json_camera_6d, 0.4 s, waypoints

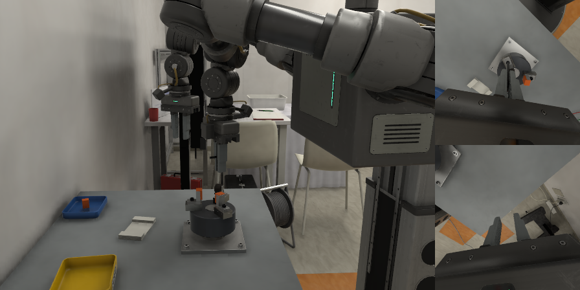R -113 -32 1157, 0 97 25, -89 -11 44, 26. L 7 54 935, 0 97 25, 43 23 -87, 4. Base. Camera 457, 0 -97 -25
{"right": {"position": [-0.113, -0.032, 1.157], "rotation": [-0.458, 0.222, -0.861, -0.889, -0.113, 0.444], "gripper": 0.026}, "left": {"position": [0.007, 0.054, 0.935], "rotation": [0.904, -0.109, 0.413, 0.427, 0.229, -0.875], "gripper": 0.004}, "base": [0.000, 0.000, 0.000]}

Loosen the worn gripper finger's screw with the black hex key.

{"right": {"position": [-0.113, -0.032, 1.157], "rotation": [-0.458, 0.222, -0.861, -0.889, -0.113, 0.444], "gripper": 0.026}, "left": {"position": [0.011, 0.055, 0.934], "rotation": [0.098, -0.251, 0.963, 0.995, 0.025, -0.095], "gripper": 0.000}, "base": [0.000, 0.000, 0.000]}
